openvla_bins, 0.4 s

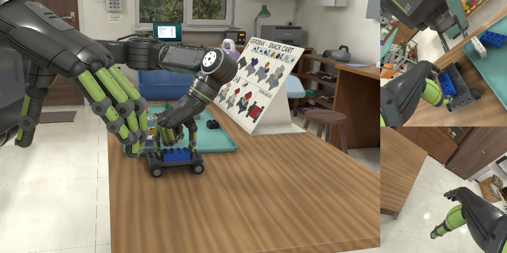R -114 12 387, -1 95 31, 100 2 -4, 96, tips 15 -12 123, 21 106 124, 4 106 125, -13 107 122, -28 104 102. L -34 57 882, 3 95 31, 97 -10 22, 38, tips 15 -11 124, 16 -82 125, 6 -45 63, -10 -43 56, -22 -42 51. Base. Camera 1180, 2 -95 -31

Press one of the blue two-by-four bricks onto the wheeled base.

128 128 128 128 128 128 255 128 128 128 128 128 128 128 128 128 128 128 128 128 128 128 128 128 128 125 124 138 60 128 128 128 128 128 128 128 128 128 128 128 128 128 128 128 128 128 128
